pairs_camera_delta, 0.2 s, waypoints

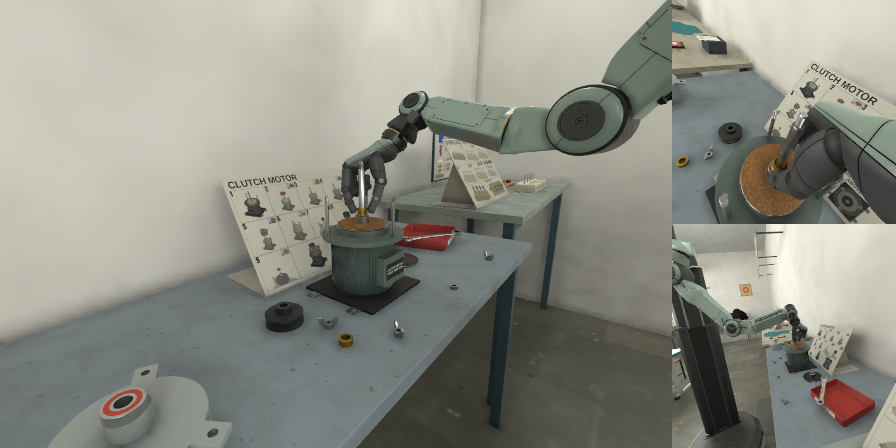R 58 -42 728, -4 99 -9, -97 -2 22, 13, tips 20 33 149, 21 75 150, 9 55 76, -13 51 67. Base. Camera 337, -4 -97 -24

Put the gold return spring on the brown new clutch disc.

position x=+0 y=+0 z=+0 grip=+13 thumb thumb_x=+0 thumb_y=-9 thumb_z=+0 index index_x=-1 index_y=+11 index_z=+0 middle middle_x=+0 middle_y=-1 middle_z=+6 ring ring_x=+0 ring_y=-2 ring_z=+7 | base forward=+0 left=+0 turn_left=+0.0
